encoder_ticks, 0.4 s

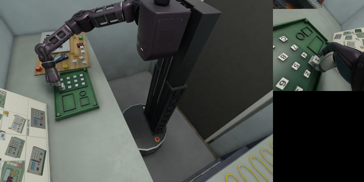R joints 74 24 -100 49 -50 61 92, 559 -83 905, 0 0 -100, -11 99 0, 11, tips 13 24 104, 13 56 105, 5 37 53, -9 35 47, -18 35 43. Torso joints 752. Base. Camera 338 525 1501, -25 -59 -77, -95 31 7
2894,2317,911,2604,1480,2742,3097,11,13,24,104,13,56,105,5,37,53,-9,35,47,-18,35,43,752,0,0,2048

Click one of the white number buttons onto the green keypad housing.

2879,2296,916,2560,1484,2757,3073,0,14,37,100,15,42,101,5,37,53,-9,35,47,-18,34,44,752,0,0,2048
